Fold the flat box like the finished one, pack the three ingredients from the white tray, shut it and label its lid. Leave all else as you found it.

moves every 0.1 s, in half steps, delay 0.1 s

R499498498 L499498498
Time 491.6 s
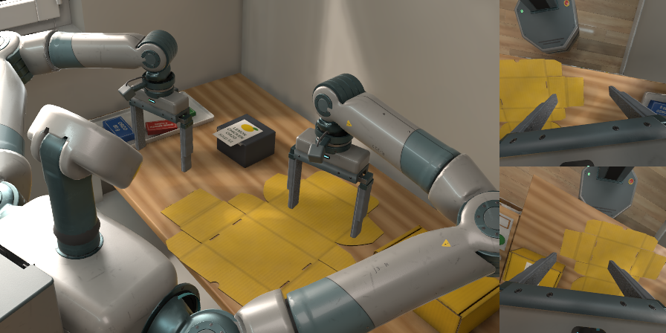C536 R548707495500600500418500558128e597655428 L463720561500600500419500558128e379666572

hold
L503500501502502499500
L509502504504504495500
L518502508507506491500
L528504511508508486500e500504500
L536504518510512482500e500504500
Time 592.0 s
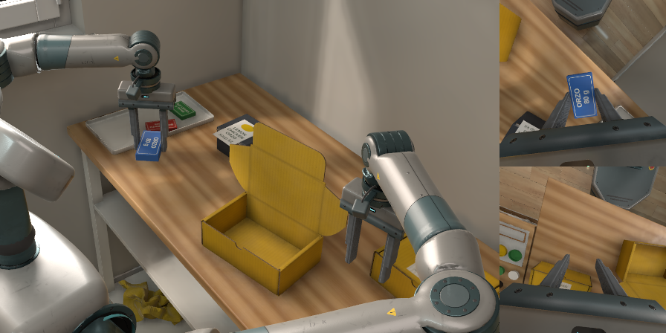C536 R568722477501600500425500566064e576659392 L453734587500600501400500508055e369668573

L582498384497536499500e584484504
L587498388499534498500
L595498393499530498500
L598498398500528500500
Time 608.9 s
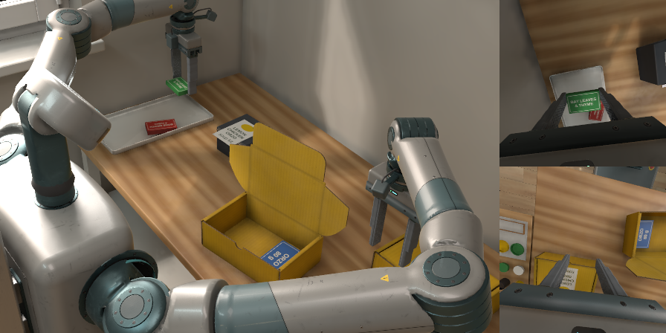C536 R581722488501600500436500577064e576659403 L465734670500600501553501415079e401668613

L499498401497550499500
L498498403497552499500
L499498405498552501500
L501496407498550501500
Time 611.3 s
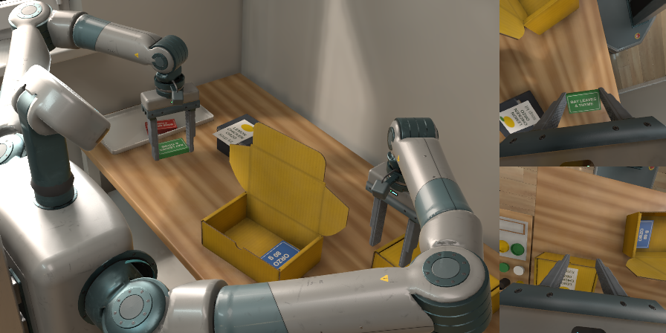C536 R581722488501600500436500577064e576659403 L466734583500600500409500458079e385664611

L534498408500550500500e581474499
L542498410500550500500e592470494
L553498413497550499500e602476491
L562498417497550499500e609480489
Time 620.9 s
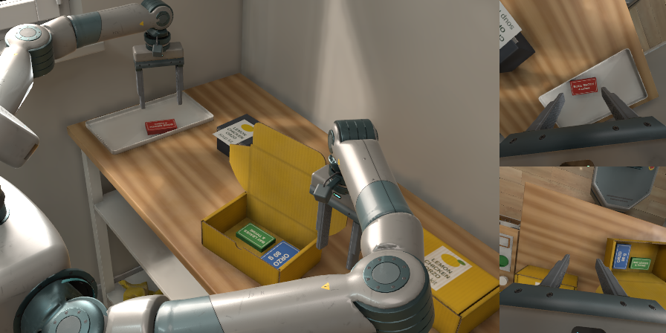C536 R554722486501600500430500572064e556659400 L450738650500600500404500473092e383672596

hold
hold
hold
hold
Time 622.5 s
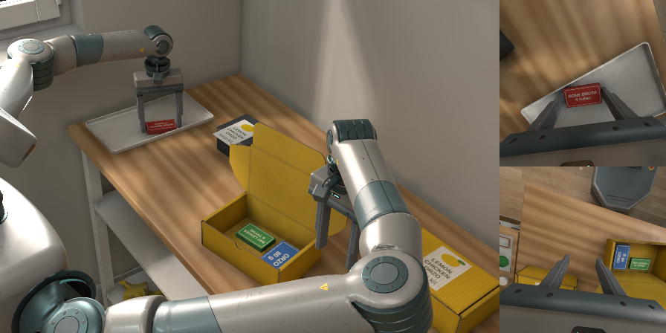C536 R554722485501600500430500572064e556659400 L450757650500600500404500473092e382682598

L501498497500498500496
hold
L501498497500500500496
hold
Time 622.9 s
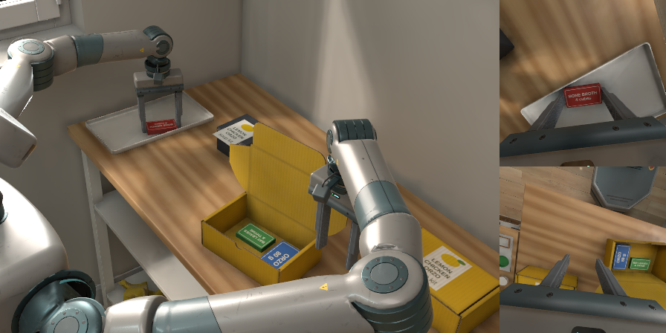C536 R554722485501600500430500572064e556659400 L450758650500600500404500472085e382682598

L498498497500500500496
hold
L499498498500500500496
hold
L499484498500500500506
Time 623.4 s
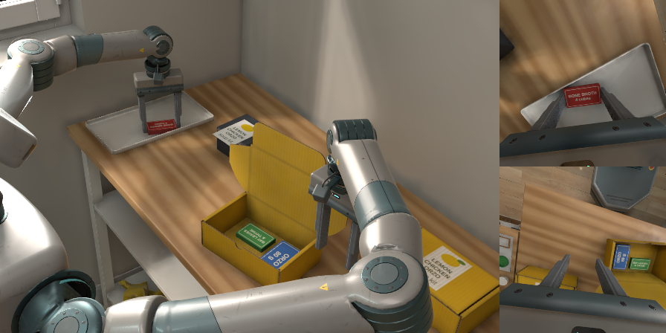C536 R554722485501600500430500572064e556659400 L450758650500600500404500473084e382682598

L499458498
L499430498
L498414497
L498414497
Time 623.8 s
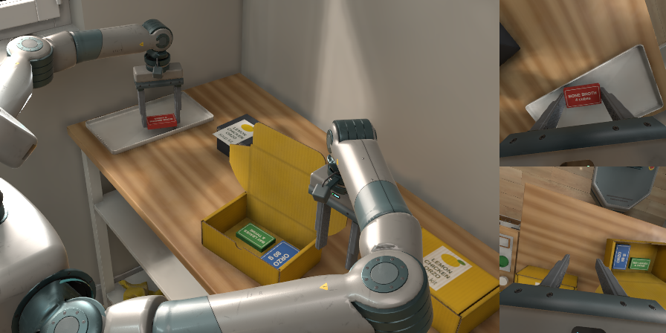C536 R554722485501600500430500572064e556659400 L450751650500600500404500472083e382680597

L498428497
L499450498
L499472498
hold
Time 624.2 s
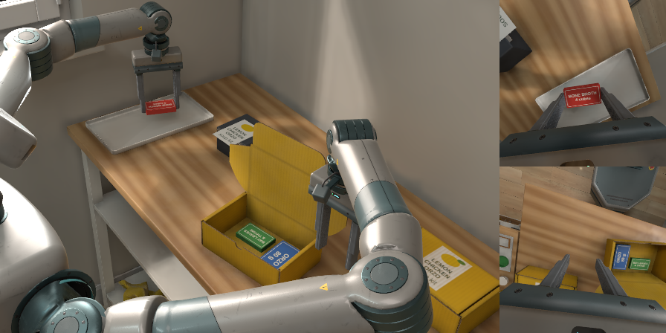C536 R554722485501600500430500572064e556659400 L450740650500600500404500472083e382675597

hold
hold
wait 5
L501476486502502499500
L503456470502506499500
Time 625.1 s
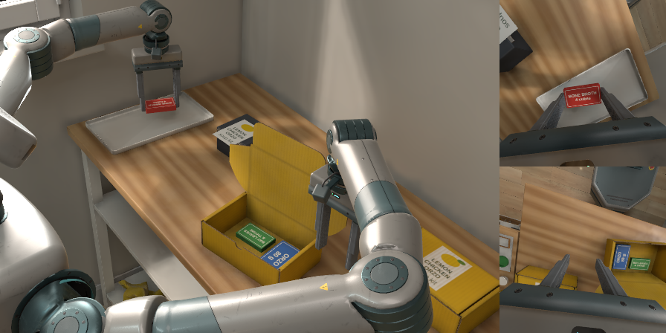C536 R554722485501600500430500572064e556659400 L450740650500600500404500472083e383674597

L510452431500516500500e476466495
L517466395500524500500e466470497
L521486367498532501500
L522494357498534501500
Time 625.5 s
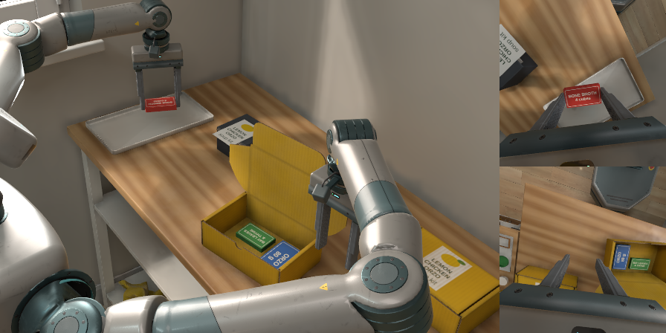C536 R554722485501600500430500572064e556659400 L452734639500600501402500481083e378670596

L523498354498536501500
L524498353498536501500
L524498353497536499500
L526496352497536499500
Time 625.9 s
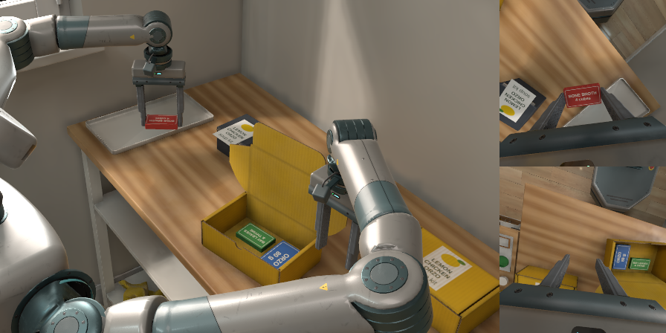C536 R554722485501600500430500572064e556659400 L455734616500600501400500501083e372668596

L523498351497536499500e517488497
L524498353498536501500
L529498353498534501500
L534498354498534501500
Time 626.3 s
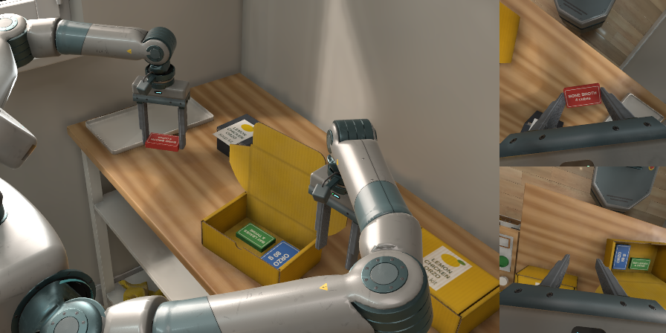C536 R554722485501600500430500572064e556659400 L459734592500600501402500521083e373666596

L543498356497532499500e571484490
L552498360497532499500e585482487
L563498367499530498500e600482480
L573498373499528498500e613486475
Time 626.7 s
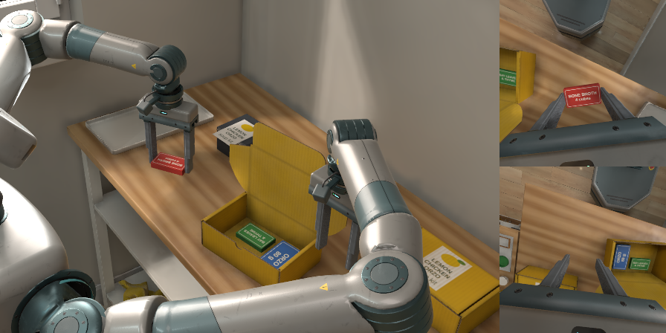C536 R554722485501600500430500572064e556659400 L467734570500600500408500538083e383663594

L585498380500526500500e621486468
L593498387500524500500e630490460
L599498392500522500500e632492452
L600498394499522498500e629498447
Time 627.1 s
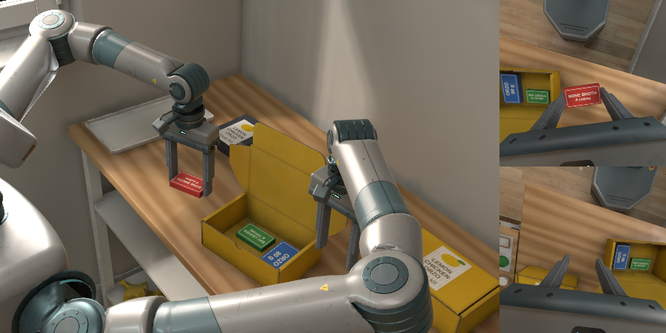C536 R554722485501600500430500572064e556659400 L481734550499600501414499551083e402660589

L601498396499522498500e627500439
L600500399499522498500e622504435
L595516404499520498500e615514434
L581534417499518498500
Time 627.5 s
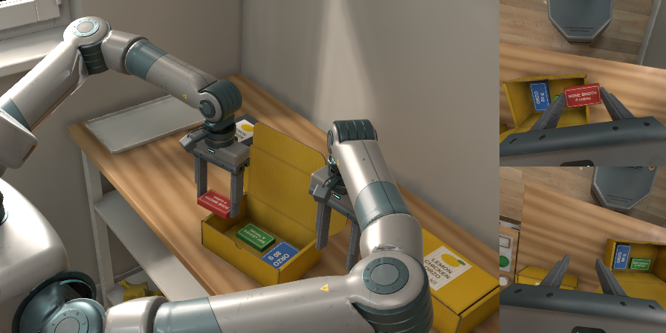C536 R554722485501600500430500572064e556659400 L497734534499600500421499561083e423659580

L554566442
L528590472
L508598490
L499590498
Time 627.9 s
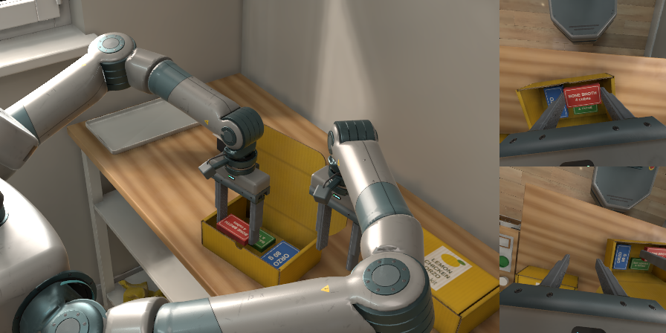C536 R554722485501600500430500572064e556659400 L507745525499600500425500566083e437665572

L497568499
L497550499
L497530499
hold
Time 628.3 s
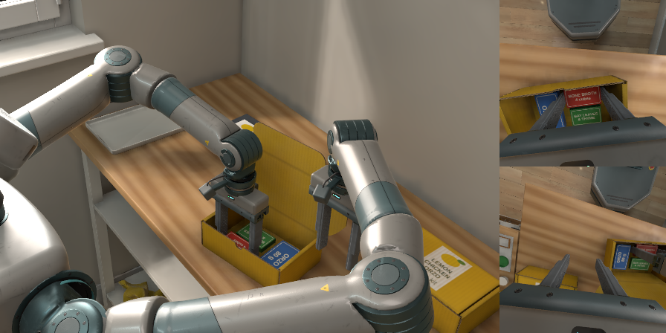C536 R554722485501600500430500572064e556659400 L507756524500600500425500566083e438673573

hold
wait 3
L497498502
L498498504
hold
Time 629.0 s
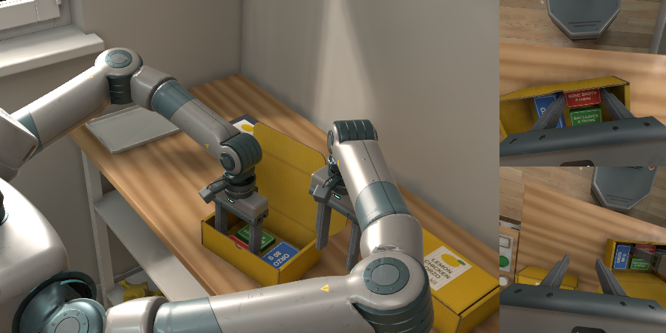C536 R554722485501600500430500572064e556659400 L507758525500600500425500566083e439674573

L497498502
hold
hold
R489494502500514507497 L497498499500500500510
R481488504499528514500 L497492499500500500507
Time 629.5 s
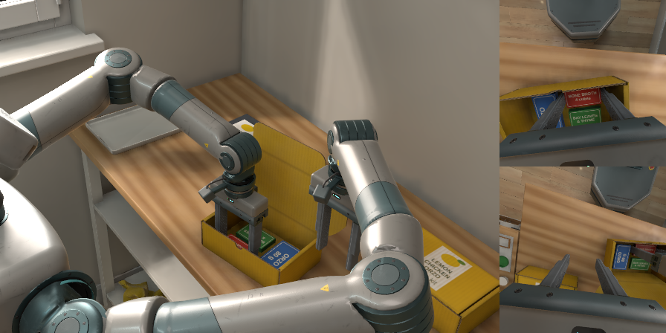C536 R554722485500600500430500572064e556659400 L506758525500600500425500566083e438674574

R474484506499538522500 L498470501
R471482506500542523497 L498440501e495464496
R469482507501544525500 L498404501e490444494
R471480506501544525500 L496380500500498500496e486430492
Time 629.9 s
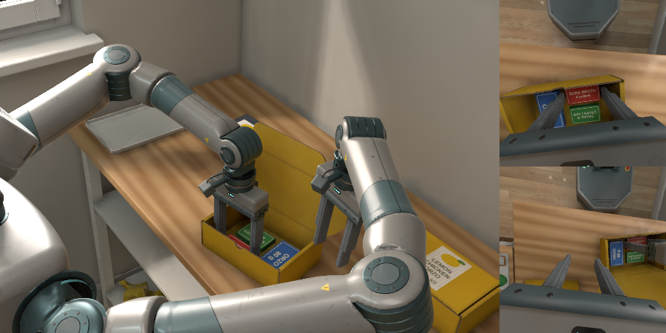C536 R551720486489599501447494584058e556659401 L507752525500600500425500566090e438672573

R472480507501544525500 L489378504496492500500e473438502
R472482507498544524496 L478390511490482499495e462448511
R473482509498544524500 L467416519486472499500e448468526
R471482510498544524500 L460438523481464500495
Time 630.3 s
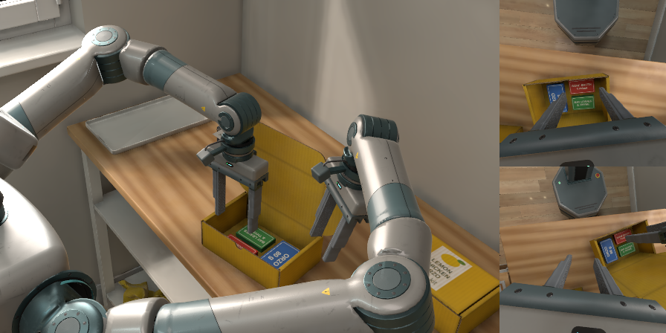C536 R546717487476597505471488595054e556660399 L505734526500600497421502562081e434661573

R471480510501544525500 L455456527478460499500
R473480509501542525497 L455464527478458499495
R475482508502538522500 L455466527478456499500
R479484508500534519500e499500487 L455468527477456500494
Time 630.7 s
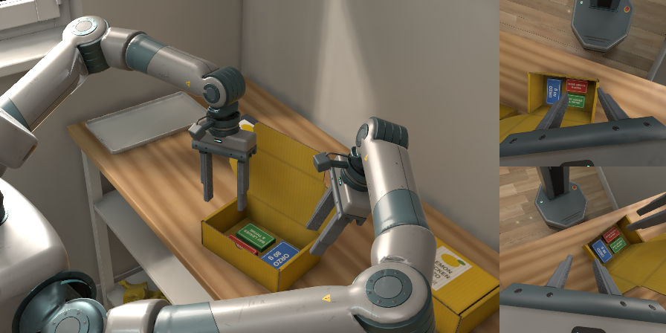C536 R542714489465593512496486599051e556661397 L498726530503599486410509542071e423659580

R484488505498524513500 L457466525477456500500
R490492503500512507500 L455466527477458500495
L456466528478458499500
L456466528478456499495
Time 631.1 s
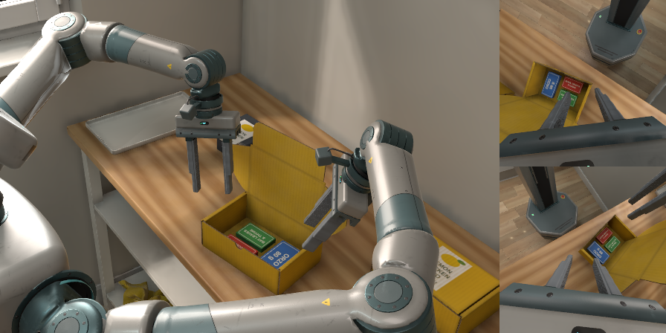C536 R540713490460590516510486599051e556661394 L492721534508596475402513518060e410660586

L458466527477456497500
L458466527478458499496e415506525
L461468525478462499500e421502519
L468472524481468500500e432504515
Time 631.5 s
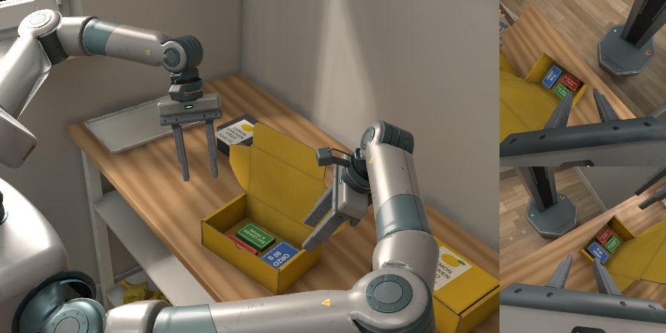C536 R540713490460590517510486599051e556661394 L485716539517593466401515492051e396661591

L477480516488478500500e457506509
hold
hold
hold
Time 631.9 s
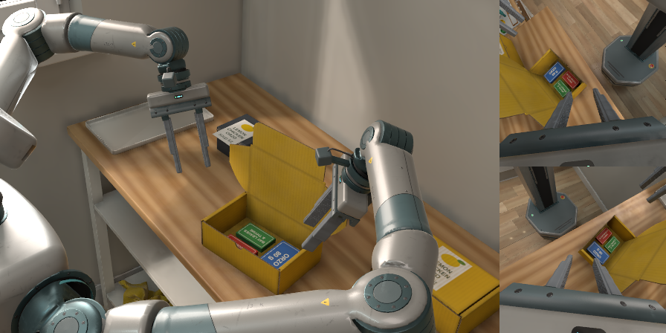C536 R540713490460590517510486599051e556661394 L482713542521590463403514479051e387661593

hold
hold
hold
hold
R496498500
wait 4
R510498501502510511500 L506488503492486498497
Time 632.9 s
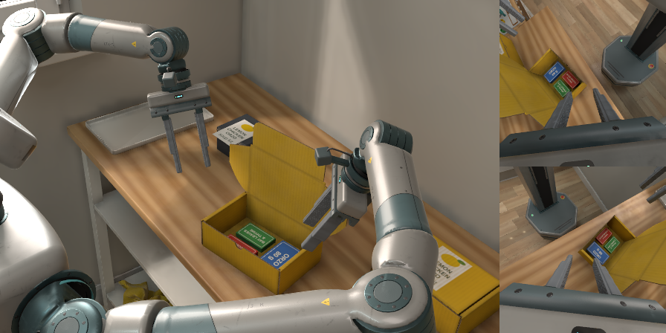C536 R540713490460590517510486599051e556661394 L482713542521590463403514479051e387661593

R521498504505520520503 L516480507485472498500
R531498505507528531500 L524472514478460499500
R534498506508530533503 L527470514477456500495
R535498505507530535500 L527468514477454500500
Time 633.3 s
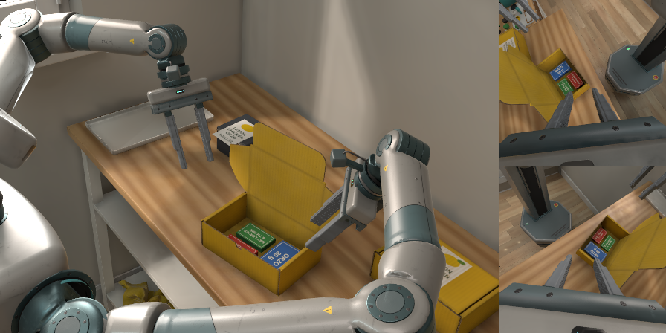C536 R543713491452585523522486597057e557664393 L484710543527587459408512464043e385662594

R536498506506530534500 L528468516477454497497
R535496507506530534500 L530468519477454497500e482498501
R536496509508530533503 L536470525477456497500e487498501
R537496508508530533500 L548476539478460499500e504500500
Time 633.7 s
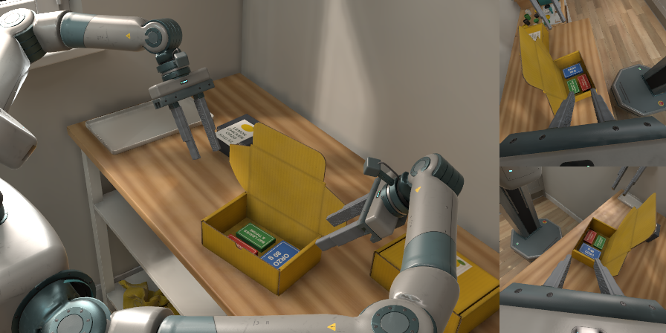C536 R549713492442574535540489591060e558670389 L489705546539581457420506440040e381662594

R540498509508532533500 L562482554483466499500e521506499
R546496515506532534500 L578498565487476498500e547512498
R552496525506530534500 L588514566495486499497
R564496541506526529500 L583540539497494499500
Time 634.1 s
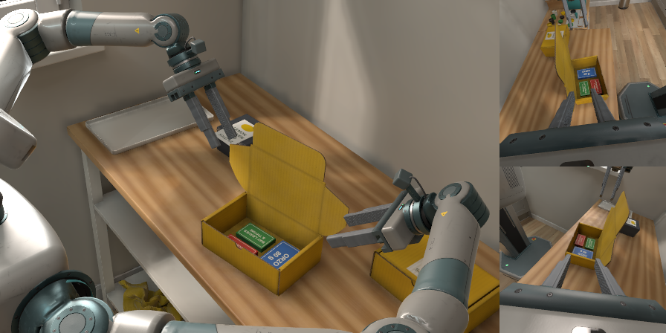C536 R556712494437560548557494582060e558675386 L500703555547577457432500426040e383663594

R575498560507520524503e511520573 L572560504
R581498578504514514500 L559574474
R579498590 L549574462
R557506596501504502500 L537564464
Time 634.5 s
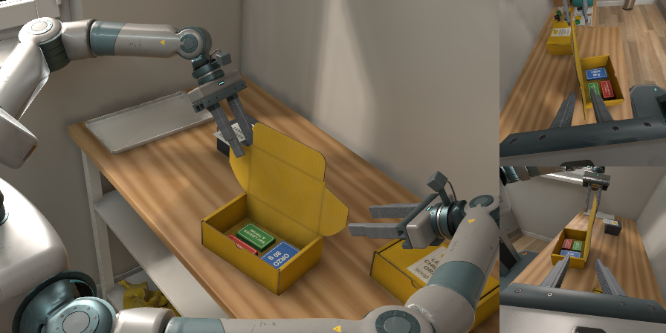C536 R569712503435550557566500575063e560679395 L512713556547577457433499425037e394667593

R531518596 L528548472502500499463
R495530582 L515528482
R469534565
R459532548
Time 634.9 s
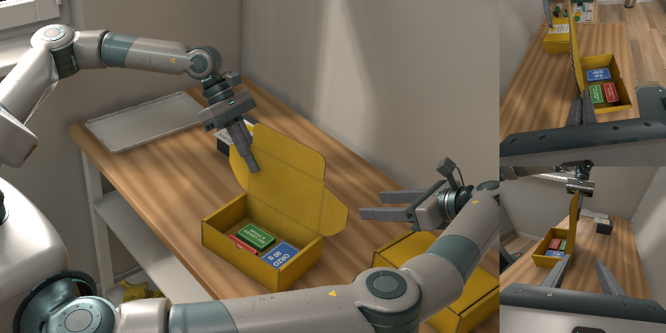C536 R574716518435550557566501575063e560681416 L517720552548577457433500425003e400670593

R462524530
R468516505
R468508482
R462502467e505492450
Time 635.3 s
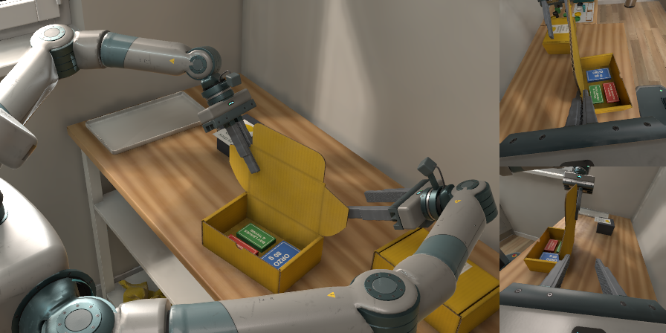C536 R568720523435550558567500575063e560684417 L517720552548577457434500425003e400670592

R455498464e504492444
R448496471
R441496479
R436496494
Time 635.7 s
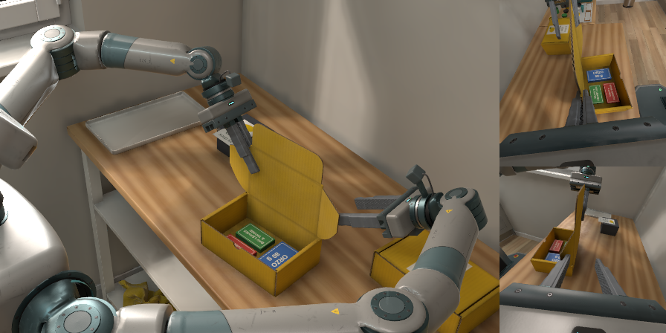C536 R562720517436550558567500574062e560682406 L517720551547577457432500426003e400671593

R433496505
R435496515
R438496521
R448496526
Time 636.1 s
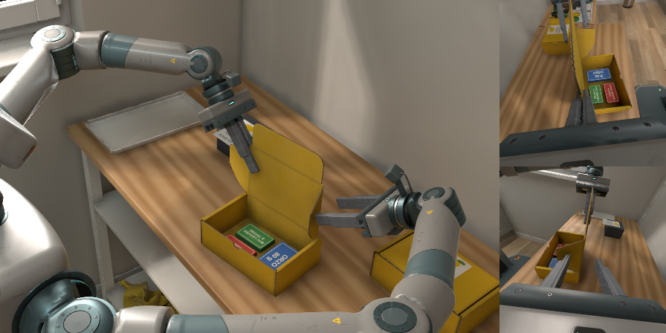C536 R552720518436550558567500574062e560682401 L517720551547577457432500426003e401671593

R458498534500500500490
R467500538e501498537
R474500539500500500476e500496539
R479498531e500494535
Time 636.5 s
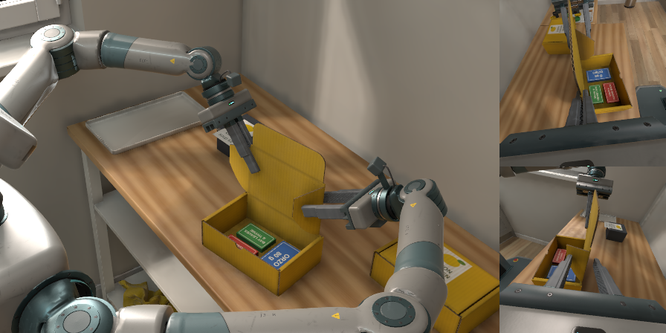C536 R545720523435550557566500575039e560681403 L517720552548577457434500425003e400670592

R482498525
R487498517
hold
hold
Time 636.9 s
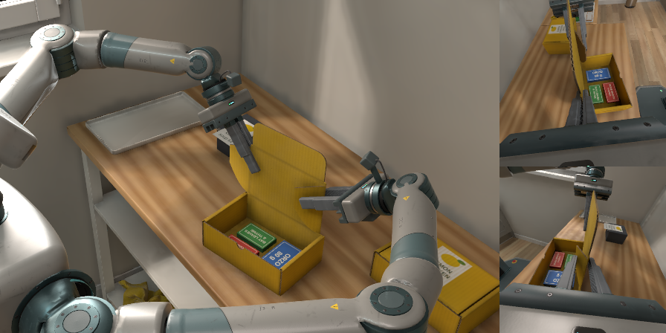C536 R543720527435550557566500575029e560680407 L517720552548577458434500425003e400670592

R498498501500500500472
R497498499
hold
hold
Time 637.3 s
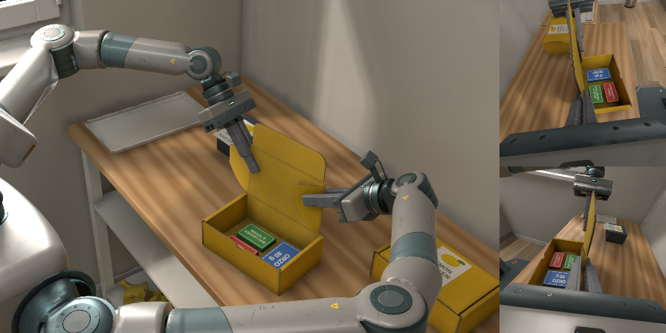C536 R543720527435550557566500575009e560680408 L517720551548577457433500425003e400670592

R498498501
hold
L499502498500500500527
hold
hold
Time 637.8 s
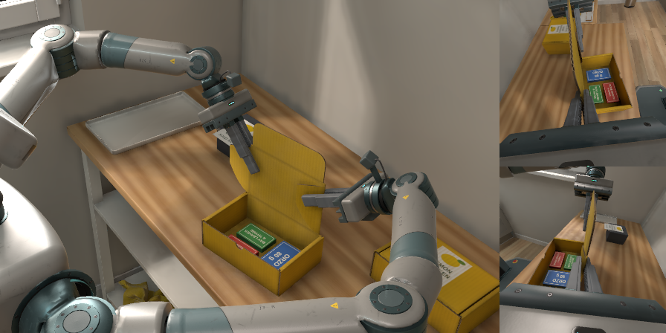C536 R543720527435550557566501575008e560680408 L517721551548577457433500425023e400670592

L497498499
L494498501
L484498512
L469500526
L447500543
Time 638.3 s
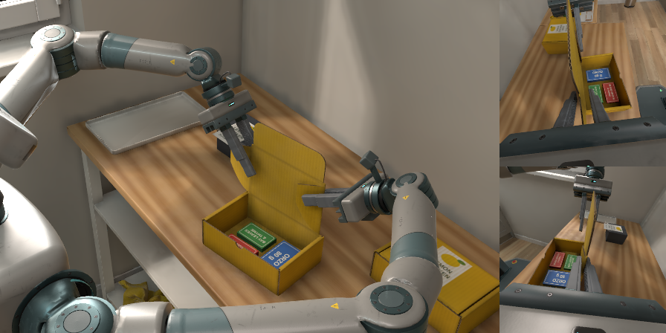C536 R543720527435550557566501575008e560680408 L517721552548577457433500425030e400671593

L431500557
L429498561e430512516
L432498554e435512513
L441498526e447504508
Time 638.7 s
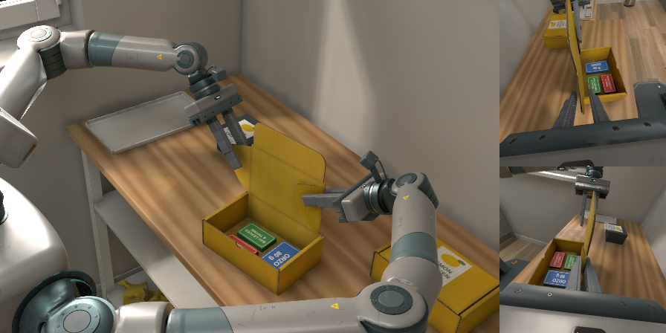C536 R543720527435550557566501575008e560680407 L508721560548577457434500425030e390673595

L448498498e455502506
L457498470e467496503
L465498456e479492501
L476498444
